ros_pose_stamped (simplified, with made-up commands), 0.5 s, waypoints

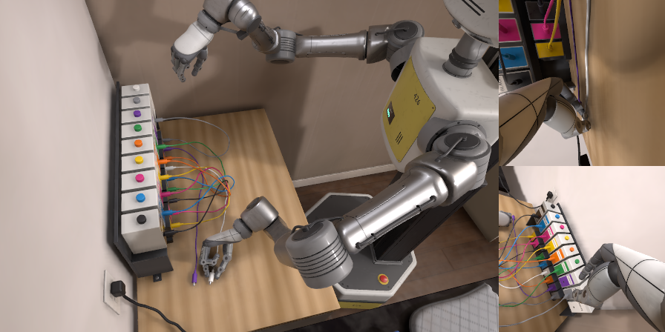R 739 -74 384, 19 -18 -97, 71 71 1, 12, tips 15 31 134, 16 71 136, 7 47 80, -11 43 71. L 646 364 12, 14 83 -54, -99 16 0, 3, tips 16 -36 134, 17 -64 136, 7 -47 80, -11 -43 71. Base. Camera 568 691 966, -2 -61 -79, -100 -3 4
right_pose: {position: {x: 0.7389, y: -0.0738, z: 0.3840}, orientation: {x: 0.380, y: 0.916, z: -0.047, w: 0.122}}
right_gripper: {position: 0.0120}
right_thumb: {thumb_x: 0.0153, thumb_y: 0.0307, thumb_z: 0.1339}
right_index: {index_x: 0.0161, index_y: 0.0709, index_z: 0.1358}
right_middle: {middle_x: 0.0066, middle_y: 0.0469, middle_z: 0.0798}
right_ring: {ring_x: -0.0107, ring_y: 0.0434, ring_z: 0.0709}
left_pose: {position: {x: 0.6456, y: 0.3641, z: 0.0119}, orientation: {x: -0.569, y: 0.669, z: 0.308, w: 0.365}}
left_gripper: {position: 0.0033}
left_thumb: {thumb_x: 0.0162, thumb_y: -0.0362, thumb_z: 0.1343}
left_index: {index_x: 0.0167, index_y: -0.0645, index_z: 0.1362}
left_middle: {middle_x: 0.0067, middle_y: -0.0470, middle_z: 0.0802}
left_ring: {ring_x: -0.0107, ring_y: -0.0434, ring_z: 0.0713}
base: {forward: 0.0000, left: 0.0000, turn_left: 0.000}

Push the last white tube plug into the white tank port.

right_pose: {position: {x: 0.7392, y: -0.0736, z: 0.3839}, orientation: {x: 0.378, y: 0.916, z: -0.049, w: 0.125}}
right_gripper: {position: 0.0122}
right_thumb: {thumb_x: 0.0152, thumb_y: 0.0302, thumb_z: 0.1341}
right_index: {index_x: 0.0159, index_y: 0.0705, index_z: 0.1357}
right_middle: {middle_x: 0.0062, middle_y: 0.0471, middle_z: 0.0795}
right_ring: {ring_x: -0.0107, ring_y: 0.0430, ring_z: 0.0707}
left_pose: {position: {x: 0.6343, y: 0.3575, z: 0.0348}, orientation: {x: -0.570, y: 0.670, z: 0.308, w: 0.362}}
left_gripper: {position: 0.0006}
left_thumb: {thumb_x: 0.0182, thumb_y: -0.0607, thumb_z: 0.1244}
left_index: {index_x: 0.0210, index_y: -0.0384, index_z: 0.1247}
left_middle: {middle_x: 0.0067, middle_y: -0.0470, middle_z: 0.0762}
left_ring: {ring_x: -0.0107, ring_y: -0.0434, ring_z: 0.0683}
base: {forward: 0.0005, left: 0.0001, turn_left: 0.000}
